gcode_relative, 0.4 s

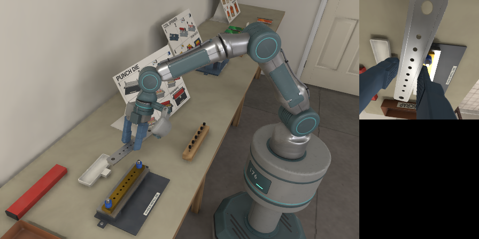R 684 -137 130, 27 14 -95, -46 89 0, 38. Base. Camera 940 584 820, -41 -69 -60, -88 47 6

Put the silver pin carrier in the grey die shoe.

G91 G1 X62.0 Y32.2 Z-16.5 A-0.1 B0.2 C8.3 S27.5
